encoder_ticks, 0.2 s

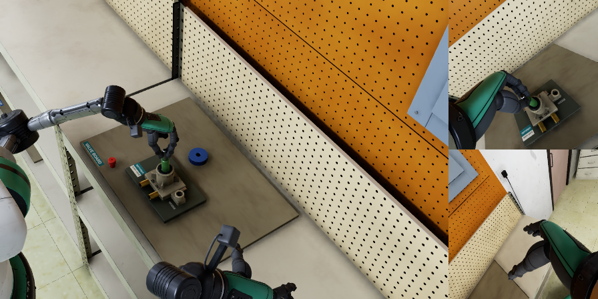R joints 105 47 -53 99 -109 92 -64, 550 -150 433, 44 70 -56, 70 -66 -28, 96, tips 15 -12 123, 21 106 124, 4 106 125, -13 107 122, -28 104 102. L joints 8 66 21 124 61 -87 39, 450 377 160, 8 -13 -99, -97 -25 -4, 3, tips 15 -38 125, 24 -55 125, 6 -58 125, -10 -43 56, -22 -42 50. Torso joints 284. Base. Camera 321 -584 1261, 20 64 -74, 98 -20 8
3237,2580,1448,3179,806,3094,1325,96,15,-12,123,21,106,124,4,106,125,-13,107,122,-28,104,102,2139,2795,2286,3454,2746,1058,2493,3,15,-38,125,24,-55,125,6,-58,125,-10,-43,56,-22,-42,50,284,0,0,2048

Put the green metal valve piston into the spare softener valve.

3237,2580,1448,3179,806,3094,1325,96,15,-12,123,21,106,124,4,106,125,-13,107,122,-28,104,102,2129,2788,2287,3456,2737,1064,2491,0,15,-46,122,23,-52,124,6,-53,123,-10,-43,56,-22,-42,50,284,0,0,2048
